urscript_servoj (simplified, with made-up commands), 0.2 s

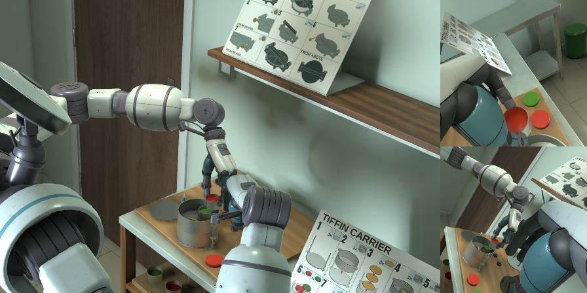R joints 41 60 23 131 108 -78 -13, 494 -291 1224, 22 37 -90, 47 77 43, 33, tips 22 31 153, 34 84 154, 9 85 154. L joints 110 37 -82 93 116 -69 -34, 687 7 1051, -20 -2 -98, -2 100 -2, 24, tips 21 -27 153, 22 -88 154, 9 -55 79. Torso joints 457. Base. Camera -379 -1217 2075, 58 66 -47, 77 -63 7
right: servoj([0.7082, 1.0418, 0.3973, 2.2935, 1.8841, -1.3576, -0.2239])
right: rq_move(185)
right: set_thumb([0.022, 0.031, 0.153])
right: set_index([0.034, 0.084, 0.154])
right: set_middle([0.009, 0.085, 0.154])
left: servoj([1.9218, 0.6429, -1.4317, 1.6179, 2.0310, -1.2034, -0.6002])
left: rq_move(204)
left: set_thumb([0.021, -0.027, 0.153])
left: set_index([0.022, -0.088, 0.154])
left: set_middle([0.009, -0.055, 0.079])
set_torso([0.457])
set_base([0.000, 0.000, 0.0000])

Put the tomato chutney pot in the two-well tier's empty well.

right: servoj([0.7111, 1.0444, 0.3959, 2.2917, 1.8853, -1.3583, -0.2239])
right: rq_move(184)
left: servoj([1.9056, 0.7341, -1.4282, 1.6845, 2.0480, -1.2179, -0.6321])
left: rq_move(236)
left: set_thumb([0.022, -0.037, 0.151])
left: set_index([0.023, -0.079, 0.153])
set_torso([0.456])
